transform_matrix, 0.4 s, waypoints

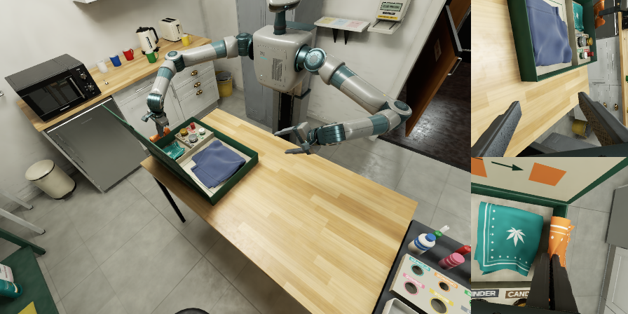R 744 -366 138, 8 -29 -95, -2 -96 29, 3. L 486 321 248, 1 -79 -61, 0 -61 79, 90. Base. Camera 1126 702 978, -45 -51 -74, -66 74 -11
right matrix: 0.996 -0.019 0.084 0.744 0.007 -0.957 -0.291 -0.366 0.086 0.291 -0.953 0.138; gripper: 0.003
left matrix: 1.000 0.002 0.005 0.486 0.005 -0.613 -0.790 0.321 0.002 0.790 -0.613 0.248; gripper: 0.090
base: 0.000 0.000 0.000

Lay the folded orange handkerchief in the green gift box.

right matrix: 0.999 -0.017 0.048 0.744 0.006 -0.891 -0.454 -0.310 0.051 0.454 -0.890 0.091; gripper: 0.001
left matrix: 1.000 0.002 0.005 0.486 0.005 -0.613 -0.790 0.322 0.002 0.790 -0.613 0.248
